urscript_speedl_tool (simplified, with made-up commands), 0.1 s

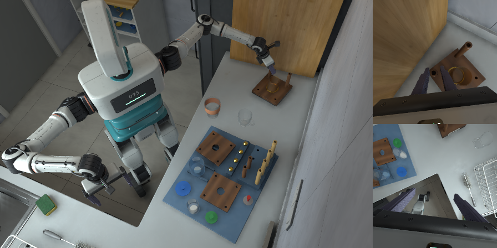R -391 1103 404, 0 100 0, -84 0 -55, 128. L 372 1342 1208, 40 91 13, 31 0 -95, 36. Base. Camera 2198, -8 84 54, 100 10 0

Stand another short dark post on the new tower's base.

right: speedl(in_tool([0.000, 0.000, 0.000, 0.00, 0.00, 0.00]), a=5)
right: rq_move(0)
left: speedl(in_tool([-0.003, 0.002, -0.141, 0.00, 0.00, 0.00]), a=5)
left: rq_move(184)
set_base([0.000, 0.000, 0.00])
